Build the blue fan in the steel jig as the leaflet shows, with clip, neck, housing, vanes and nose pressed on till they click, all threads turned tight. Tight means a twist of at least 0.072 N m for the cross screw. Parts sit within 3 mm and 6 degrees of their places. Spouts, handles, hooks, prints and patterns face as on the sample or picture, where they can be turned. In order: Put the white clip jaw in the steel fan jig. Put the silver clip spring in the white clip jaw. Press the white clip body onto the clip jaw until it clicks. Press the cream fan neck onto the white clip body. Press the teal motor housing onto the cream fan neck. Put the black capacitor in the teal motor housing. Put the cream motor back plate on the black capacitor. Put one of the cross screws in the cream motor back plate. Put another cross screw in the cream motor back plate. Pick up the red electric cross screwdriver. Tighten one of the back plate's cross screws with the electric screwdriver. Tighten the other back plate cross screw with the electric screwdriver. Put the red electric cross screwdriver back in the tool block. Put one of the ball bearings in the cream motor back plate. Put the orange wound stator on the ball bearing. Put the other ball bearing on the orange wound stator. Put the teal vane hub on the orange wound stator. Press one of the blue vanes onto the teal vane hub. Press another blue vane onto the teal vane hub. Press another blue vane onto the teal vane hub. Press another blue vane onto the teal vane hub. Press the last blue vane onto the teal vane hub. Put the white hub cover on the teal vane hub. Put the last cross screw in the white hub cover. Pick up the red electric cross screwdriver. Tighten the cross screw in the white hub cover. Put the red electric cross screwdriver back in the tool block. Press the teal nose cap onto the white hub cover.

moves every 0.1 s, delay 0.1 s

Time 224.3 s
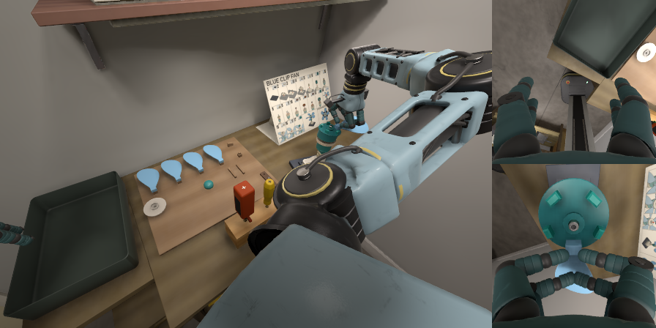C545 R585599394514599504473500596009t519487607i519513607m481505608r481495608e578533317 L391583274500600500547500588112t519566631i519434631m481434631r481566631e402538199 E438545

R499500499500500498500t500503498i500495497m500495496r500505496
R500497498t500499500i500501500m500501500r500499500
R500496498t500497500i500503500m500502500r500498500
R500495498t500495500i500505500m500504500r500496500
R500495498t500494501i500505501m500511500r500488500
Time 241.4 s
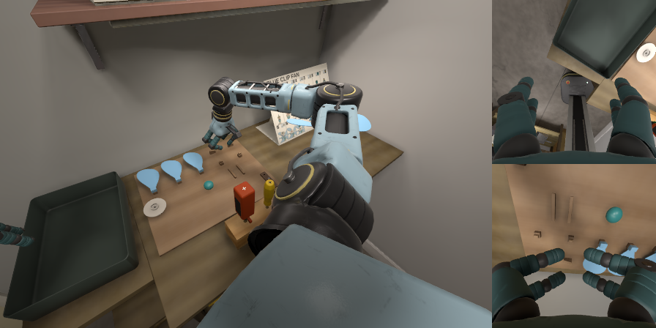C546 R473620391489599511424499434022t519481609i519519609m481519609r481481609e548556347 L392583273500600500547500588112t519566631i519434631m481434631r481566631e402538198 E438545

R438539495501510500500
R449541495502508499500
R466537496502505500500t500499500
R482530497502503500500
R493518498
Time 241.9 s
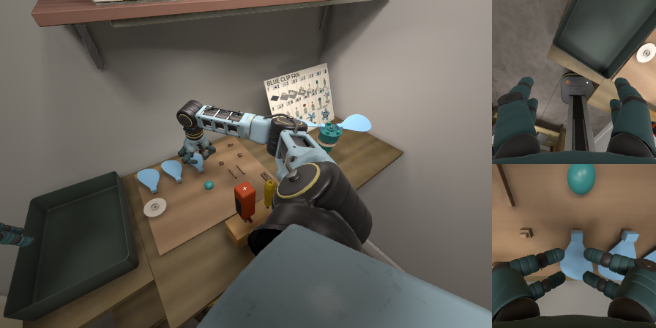C546 R451637390491599512417500445022t519481609i519519609m481519609r481481609e525577349 L392583273500600500547500588112t519566631i519434631m481434631r481566631e403538198 E438545

hold
R500502499
hold
hold
R501505499
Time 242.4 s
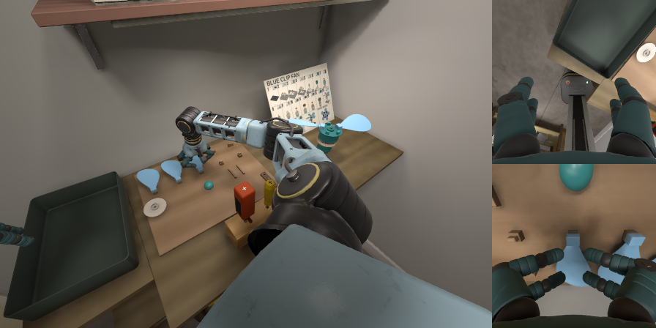C546 R449640390491599513416500445023t519481609i519519609m481519609r481481609e523579348 L392583273500600500547500588112t519566631i519434631m481434631r481566631e402538198 E438545

R501510500500501500500
R501513500
R501513499
R501511498
R500508498
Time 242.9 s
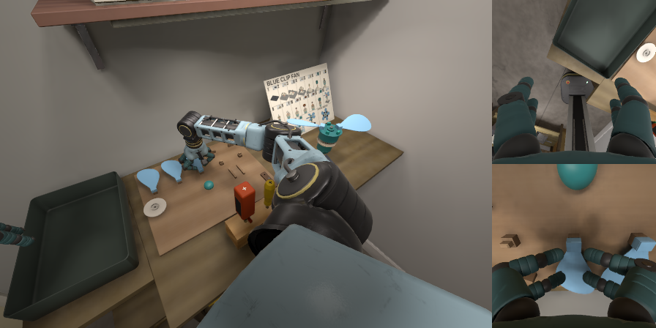C546 R450645390492599513416500446023t519481609i519519609m481519609r481481609e522581347 L392583273500600500547500588112t519566631i519434631m481434631r481566631e402538198 E438545

R500504499
hold
hold
hold
Rt500505500i500495500m500495500r500505500
R501499498
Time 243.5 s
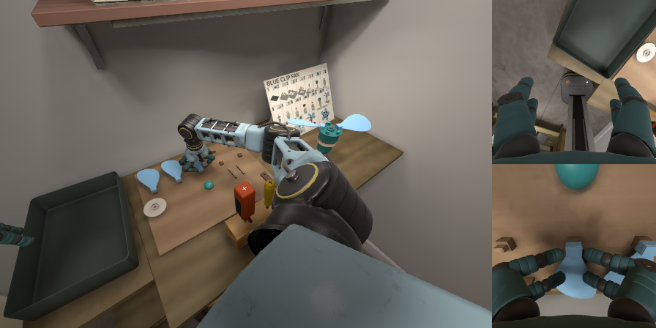C546 R450647390491599513416500446023t519481609i519519609m481519609r481481609e521582347 L392583273500600500547500588112t519566631i519434631m481434631r481566631e402538198 E438545

Rt500505500i500495500m500495500r500505500
Rt500500499i500500499m500495500r500505500
Rt500499499i500500499m500495500r500505500
Rm500495500r500505500
Rm500495500r500505500
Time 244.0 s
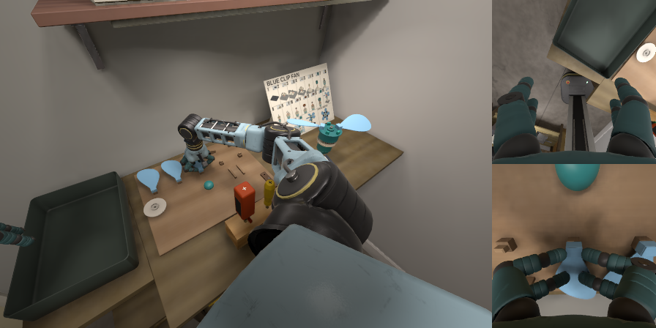C546 R450647390491599513416500446017t519484609i519517609m481512609r481487609e522582347 L392583273500600500547500588112t519566631i519434631m481434631r481566631e402538198 E438545

Rm500495500r500505500
Rm500495500r500505500
Rt500501500i500498499m500499499r500501499
Rt500504498i500493496m500496496r500505496
Rt500507496i500489493m500492492r500508492
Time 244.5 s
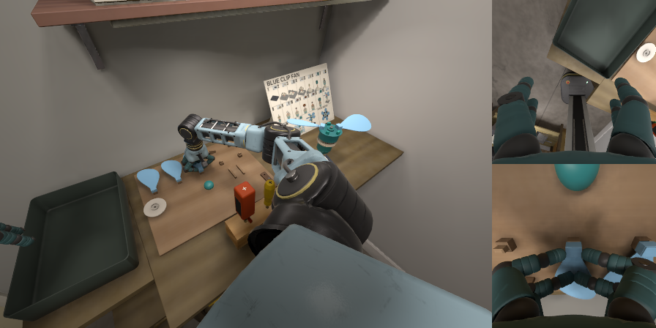C546 R450647390492599513416500446016t519484609i519516608m481507609r481493609e522582347 L392583273500600500547500588112t519566631i519434631m481434631r481566631e402538198 E438545

Rt500507495i500489493m500491492r500509492
Rt500505498i500493497m500493496r500506496
Rt500503499i500496499m500495497r500505497
Rm500494497
Rt500504499i500494498m500493496r500507496
hold
Rt500505497i500493496m500492494r500508494
Rt500506497i500492496m500491494r500509494
Rt500506496i500491495m500491493r500510493
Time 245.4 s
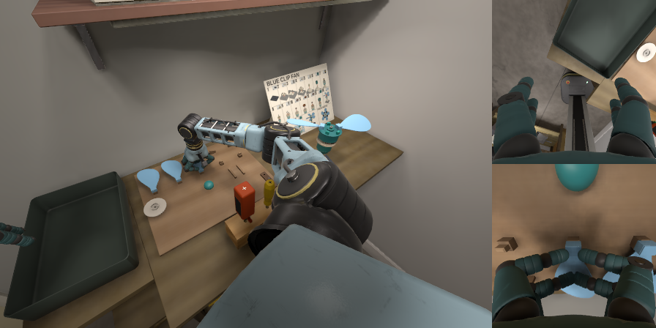C546 R450646390492599513416500446009t519487608i519512608m481505608r481495608e521582347 L392583274500600500547500588112t519566631i519434631m481434631r481566631e402538198 E438545

hold
Rt500507496i500490494m500490492r500510492
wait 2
R501500499
hold
R501499499
R501495499
R501489499
R507483496500501500500
R518480490500504500500
R530480485500511500500
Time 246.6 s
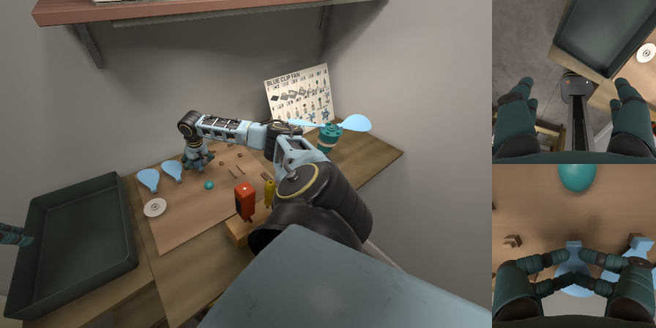C546 R451643390492599513415500447009t519488608i519513609m481505608r481495608e523580347 L392583273500600500547500588112t519566631i519434631m481434631r481566631e403538198 E438545

R537480481500519500500i500488492m500489492r500511492
R540481479500525500500
R540481479500529500500
R540482480500530500500
R539482480499531500500
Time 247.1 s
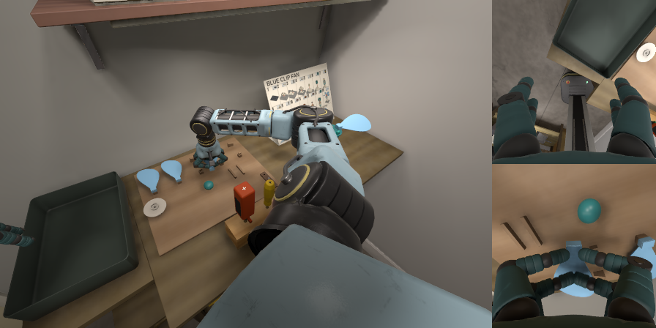C546 R468634381496599517402500480009t519487608i519513609m481505608r481495608e542567348 L392583273500600500547500588112t519566631i519434631m481434631r481566631e402538198 E438545

R539482481499531500500
R540482481499531500500
R540482482499530500500
R540482484499530500500e520460487
R541482485499531500500
